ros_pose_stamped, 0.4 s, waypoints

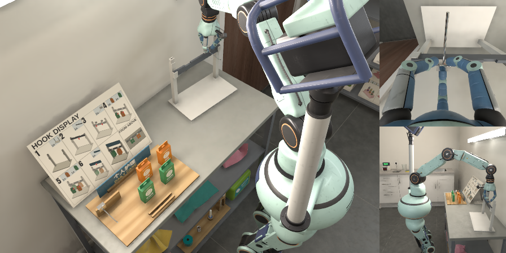R 506 -394 244, 3 -3 -100, 78 62 1, 19, tips 0 -18 145, 14 8 145, -16 9 145. Base. Camera -49 792 1264, 32 -56 -77, -89 -46 -3
pose: {position: {x: 0.5059, y: -0.3944, z: 0.2440}, orientation: {x: 0.434, y: 0.900, z: -0.006, w: 0.021}}
gripper: {position: 0.0187}
thumb: {thumb_x: 0.0000, thumb_y: -0.0180, thumb_z: 0.1454}
index: {index_x: 0.0140, index_y: 0.0081, index_z: 0.1447}
middle: {middle_x: -0.0155, middle_y: 0.0087, middle_z: 0.1451}
base: {forward: 0.0000, left: 0.0000, turn_left: 0.000}

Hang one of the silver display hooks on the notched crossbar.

pose: {position: {x: 0.5072, y: -0.3968, z: 0.2343}, orientation: {x: 0.409, y: 0.912, z: -0.006, w: -0.023}}
gripper: {position: 0.0036}
thumb: {thumb_x: -0.0010, thumb_y: -0.0162, thumb_z: 0.1448}
index: {index_x: 0.0116, index_y: 0.0105, index_z: 0.1442}
middle: {middle_x: -0.0092, middle_y: 0.0040, middle_z: 0.1419}
